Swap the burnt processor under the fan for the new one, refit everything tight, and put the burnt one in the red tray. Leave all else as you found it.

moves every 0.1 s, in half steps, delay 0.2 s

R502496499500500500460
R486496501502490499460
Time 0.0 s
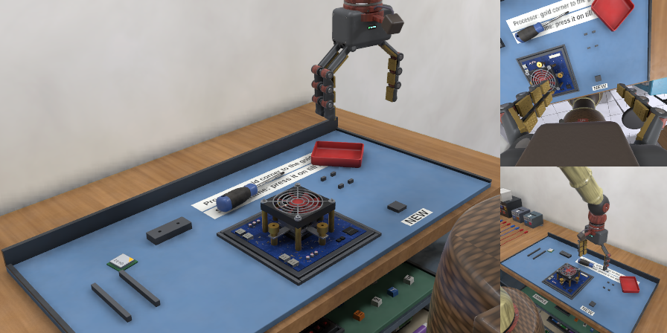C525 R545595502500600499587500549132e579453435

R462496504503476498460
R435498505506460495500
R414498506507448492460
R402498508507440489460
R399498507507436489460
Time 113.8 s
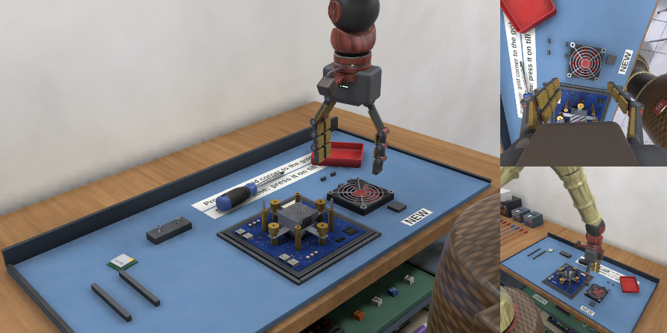C525 R540620502500600500574500433097e570465448

R460498455500604503460
R465504461498600501460
R472512471498596501463
R485528484498594501500
R497540492500586503500
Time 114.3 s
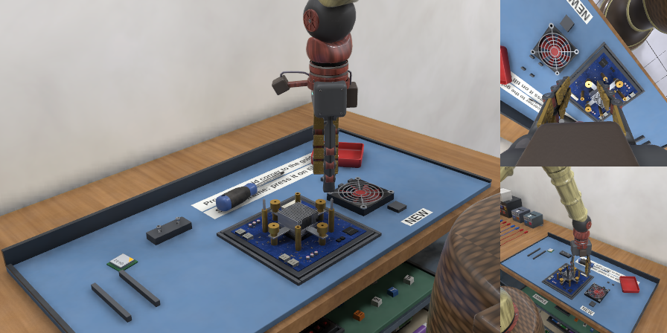C525 R529620490501600501489501401054e564464442

R503542498500554503500
R503534500
R502518499
hold
hold
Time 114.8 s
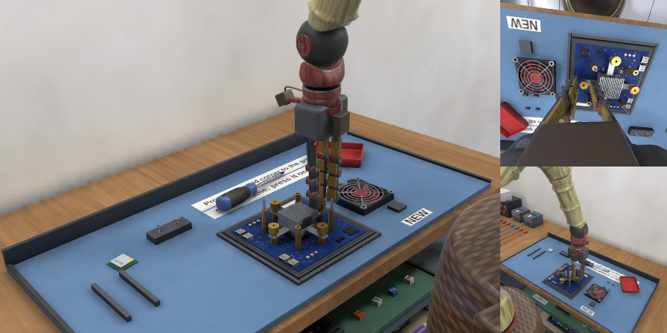C525 R527630489500600500436500423026e559470447

hold
R503498500500500500483
R503498500
hold
R503496498
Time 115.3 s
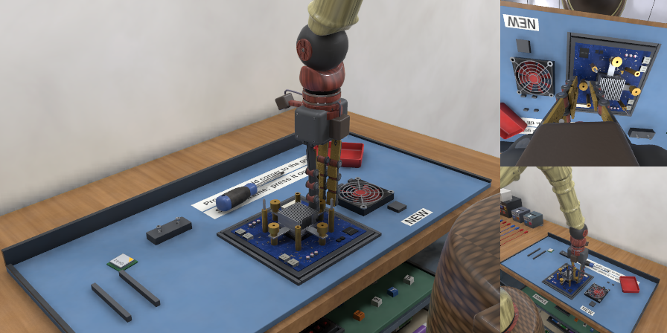C525 R527631488500600500436500423026e559470447

hold
hold
hold
hold
hold
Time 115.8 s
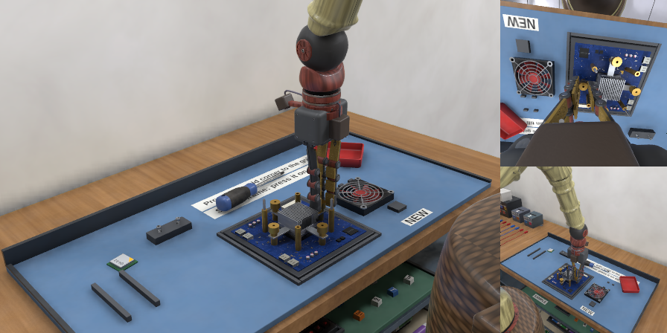C525 R527631488500600500436500423017e559470447

hold
R504496499500454500500
R504496499500408500500
R504496499502386499500
R504496499502384499500
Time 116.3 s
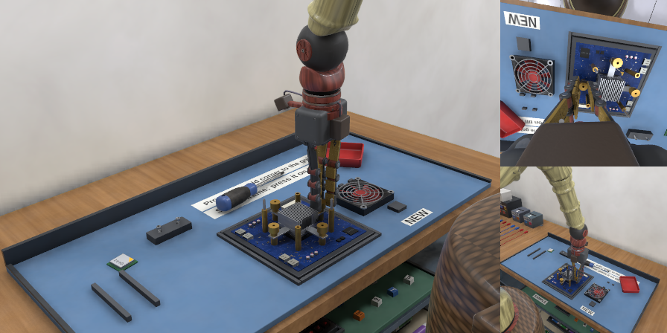C525 R527631488500600500446500416016e559470447

R504496499502384499500
R504496499502384499500
R503496500502384499500
R503496500500386500500
R503496500500386500500
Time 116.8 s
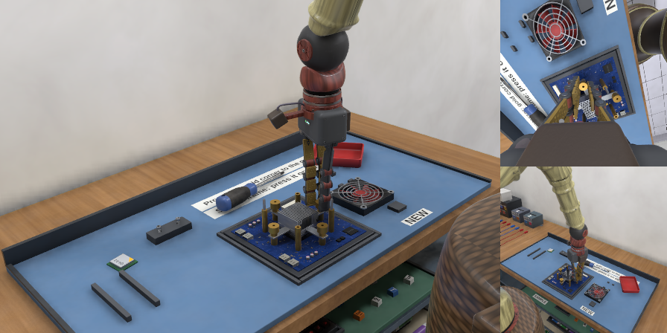C525 R527631488500600500545500411016e559470447

R503496500502386499500
R503496500502386499500
R503496500500386500500
R503496500500386500500
R503496500502384499500
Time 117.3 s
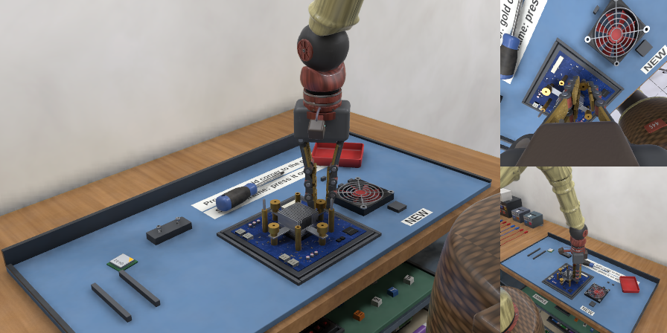C525 R527631488500600500600500494016e559470447

R503496500502384499500
R503496500502386499500
R503496500500386500500
R502496499500386500500
R502496499502386499500
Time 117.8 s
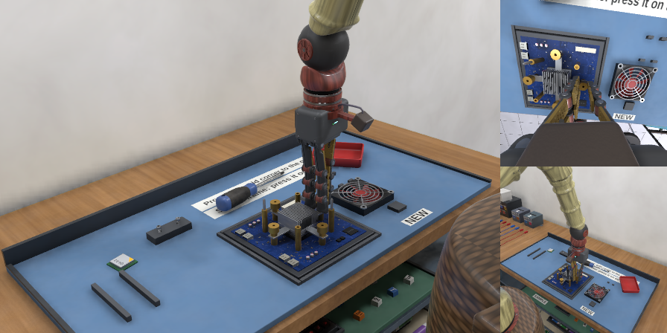C525 R527631488500600500555500583016e559470447

R502496499502386499500
R502496499501386502500
R502496499501386502500
R502496499502386499500
R502496499502384499500
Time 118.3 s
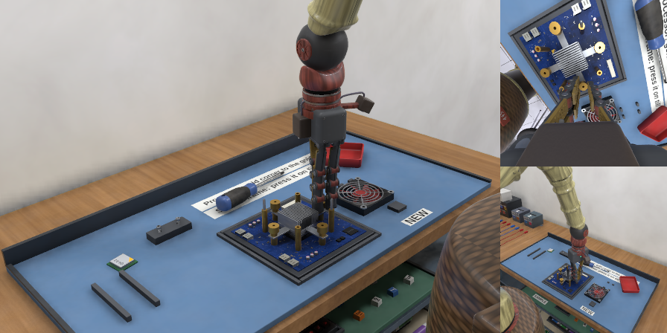C525 R527631488500600500456500590016e559470447

R503496498500386500500
R503496498500386500510
R503496498500386500507
R503496498500394500500
R504496499500432500500
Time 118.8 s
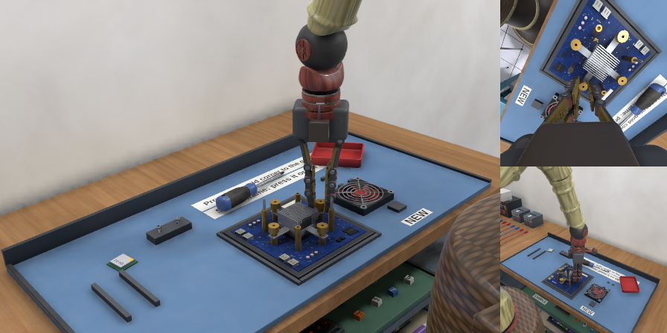C525 R527631488500600500400500507016e559470447

hold
hold
hold
hold
hold
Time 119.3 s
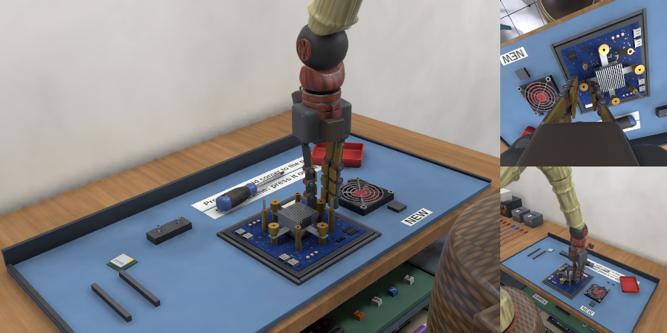C525 R527631488500600500410500457023e559470447

R502496499501546502500
R502498499501592502500
R503498500498612501500
R501496502498614501500
R501496502500614500500
R503496500500614500500
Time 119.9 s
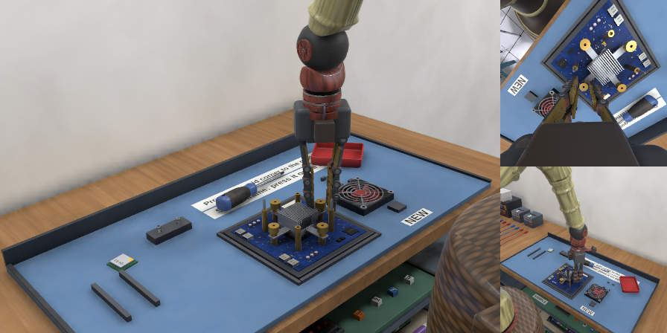C525 R527631488500600500400500509023e559470447

R504498499498614501500
R504498499498614501500
R504498499500614500500
R503496500500614500500
R502496499500614500500
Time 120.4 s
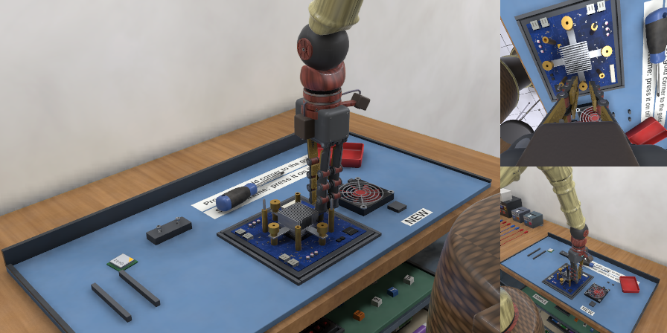C525 R527631489500600499457500591023e559470447

R502496499500614500500
R503496498500614500500
R504496499500614503500
R504498499500614503500
R503498498498614501500
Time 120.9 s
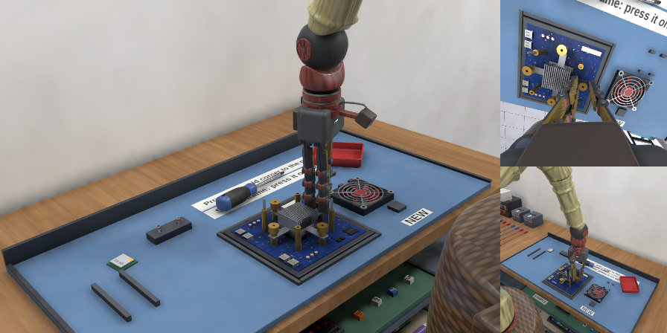C525 R527631489500600500557500582023e559470447

R502496499500614500500
R502496499500614500500
R502496499498614501500
R503498498498614501500
R502498499500614500500
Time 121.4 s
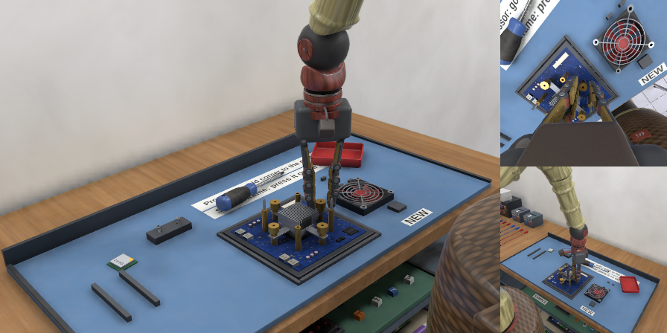C525 R527631488500600500600500492023e559470447

R502498499500614500500
R502496499501614502500
R502496499501616502500
R502496499498616501500
R502496499498614501485
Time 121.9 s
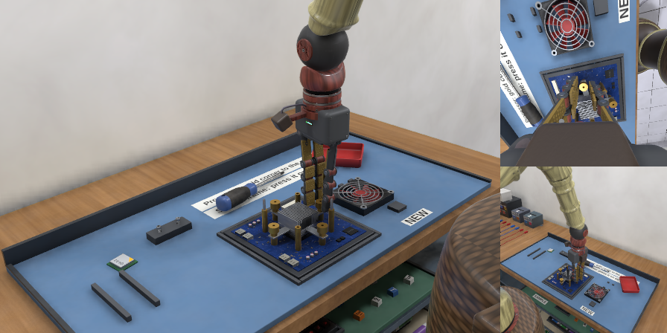C525 R527631488500600500544500410023e559470447

R502498499500614500500
R502498499500606500500
R502496499500568500500
hold
hold
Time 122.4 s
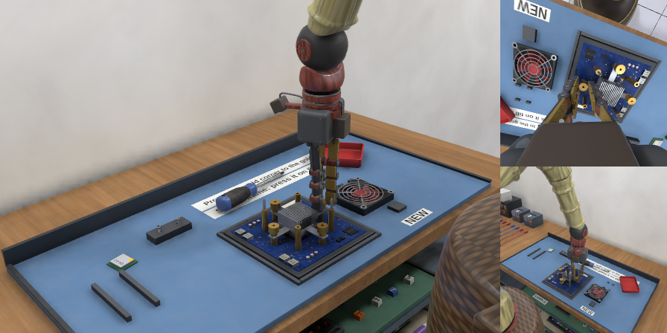C525 R527631488500600500445500416018e559470447

R503496500501500502500
hold
hold
R503496500500454500500
R503496500500406500500
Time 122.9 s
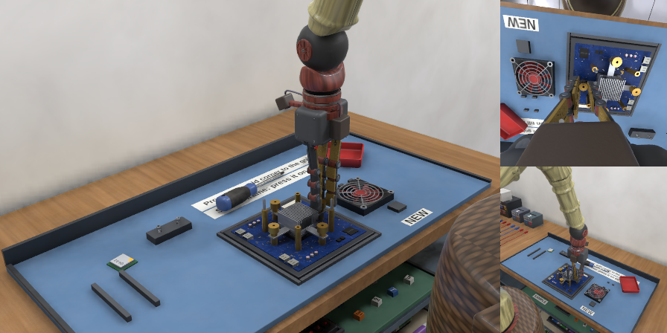C525 R527631488500600500436500423016e559470447

R503496500500386500500
R503496500502386499500
R503496500502386499500
R503496500502386499500
R503496500500386500500
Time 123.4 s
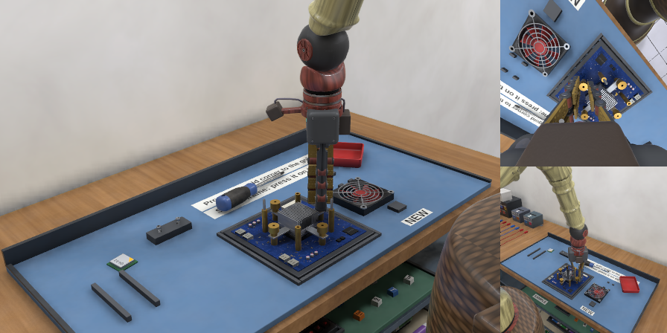C525 R527631488500600500505500400016e559470447

R503496500500386500500
R503496500500386500500
R503496500502386499500
R503496500503386500500
R503496500500386500500
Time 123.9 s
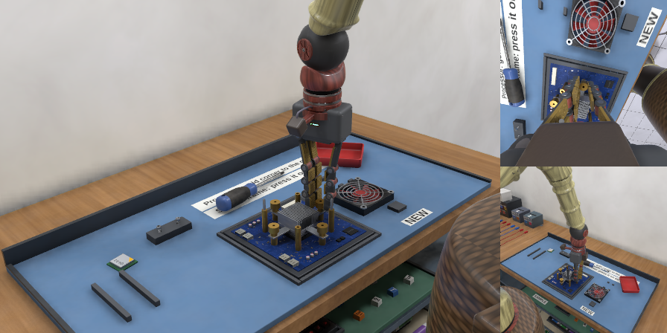C525 R527631488500600500589500454016e559470447

R503496500500386500500
R503496500500386500500
R503496500502384499500
R503496500502384499500
R503496500503386500500
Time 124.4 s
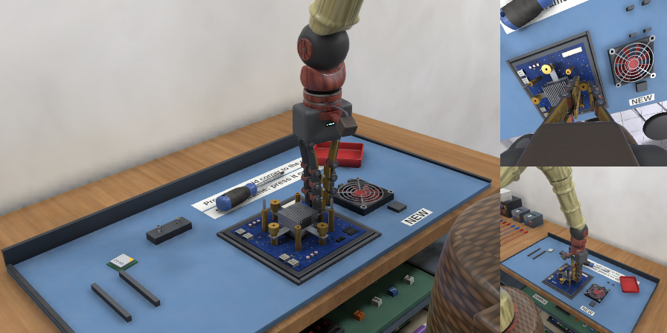C525 R527631488500600499585500553016e560470447

R503496500503386500500
R503496500502386499500
R503496500502386499500
R502496499502386499500
R502496499502384499500
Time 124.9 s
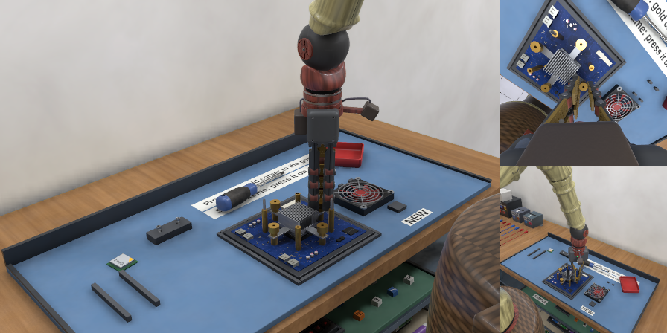C525 R527631488500600499496501600016e560470447

R502496499503384500500
R503496500501386502500
R503496500500386500500
R503496500502386499510
R503496500503386500507
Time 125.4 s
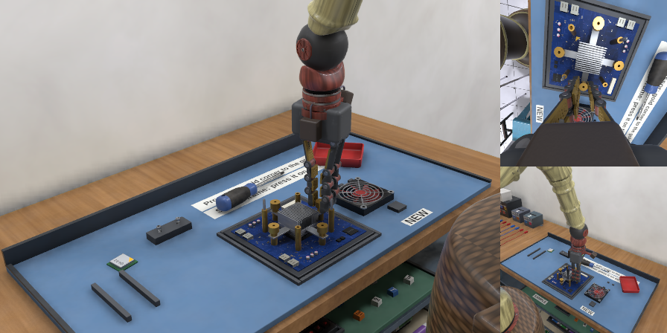C525 R527631488500600500411500546016e559470447

R503496500501394502500
R503496500500432500500
hold
R503498498500496500500
hold
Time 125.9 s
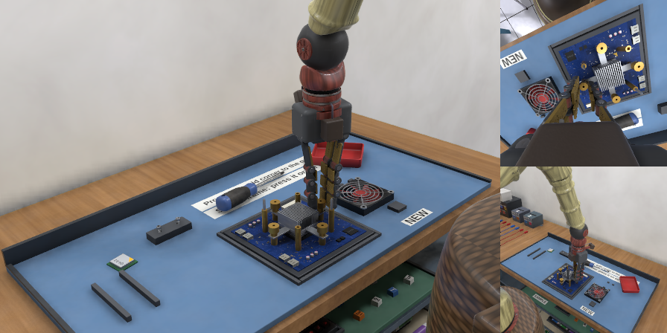C525 R527631489500600500409500458021e559470447

R503496498
hold
hold
hold
R502498499500546500500
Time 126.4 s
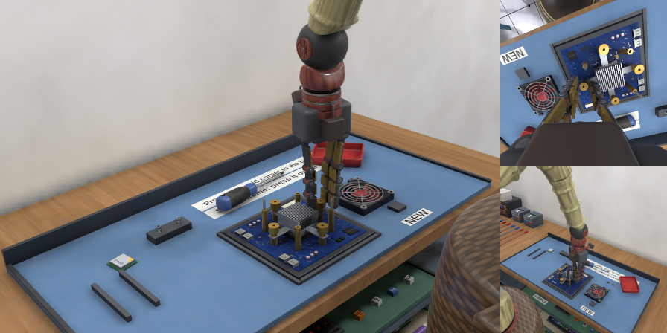C525 R527631488500600500410500457023e559470447

R502498499500592500500
R503496500500614500500
R503496500501614502500
R503496500501614502500
R503498500498614501500
